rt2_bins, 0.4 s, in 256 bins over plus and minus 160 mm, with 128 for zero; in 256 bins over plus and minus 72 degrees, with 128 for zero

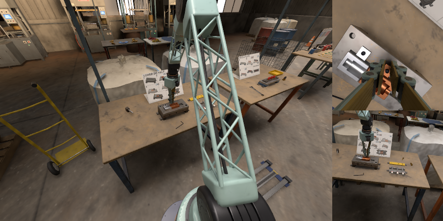R 828 -246 115, 0 0 -100, 49 -87 0, 14. Base. Camera 56 174 775, 67 -32 -67, -43 -90 0

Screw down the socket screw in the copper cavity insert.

0 128 125 128 128 128 88 255 128 128 128
